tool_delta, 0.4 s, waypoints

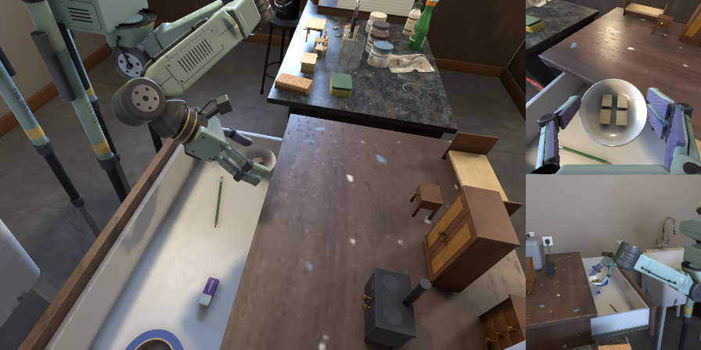R -2 440 466, 76 63 17, 25 -5 -97, 98. Camera 658, 3 72 69, 100 -4 0

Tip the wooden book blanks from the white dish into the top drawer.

R413535499517512472487
